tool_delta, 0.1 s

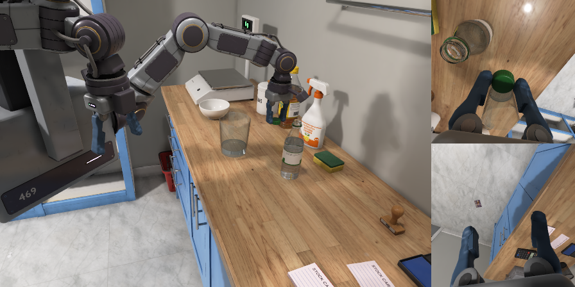R -179 263 480, 0 100 0, 56 0 83, 72. L 190 392 850, -1 100 0, -92 -1 -38, 30. Base. Camera 618, 0 50 87, 100 0 0

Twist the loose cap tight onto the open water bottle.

L511467486501501476470 B500500500
